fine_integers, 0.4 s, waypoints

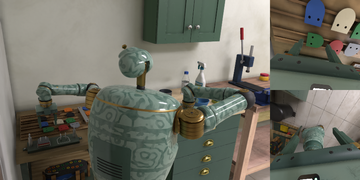R 432 -129 936, 0 0 -100, 0 -100 0, 110. L 59 574 915, -1 0 -100, 82 -57 -1, 73. Base. Camera -772 -454 1564, 83 46 -33, 49 -87 2
43236,-12943,93567,31416,0,-10,11000,5912,57376,91485,-27848,-14509,161,7323,0,0,0

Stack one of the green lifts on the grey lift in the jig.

43254,-12917,93563,31411,0,-12,11000,5977,57403,88792,-27847,-14501,156,7323,-3,2,0
